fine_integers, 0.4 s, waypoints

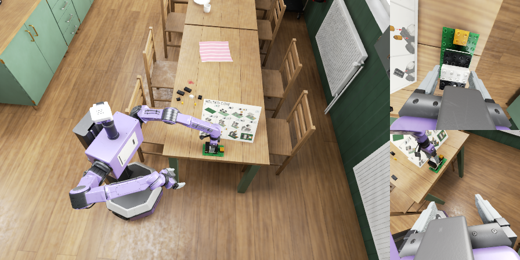R 506 -70 1091, 31 57 -76, 88 -48 0, 94. L 577 359 822, 0 0 -100, 34 -94 0, 71. Base. Camera 772 -557 2431, -19 51 -84, 91 40 4
50554,-7047,109134,-22860,-13563,-8363,9400,57713,35926,82191,-30909,-5471,-3,7129,0,0,0

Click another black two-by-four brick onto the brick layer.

50558,-7049,109125,-22862,-13566,-8367,9400,51648,37470,86045,-30602,-6960,-24,8329,6,-1,6
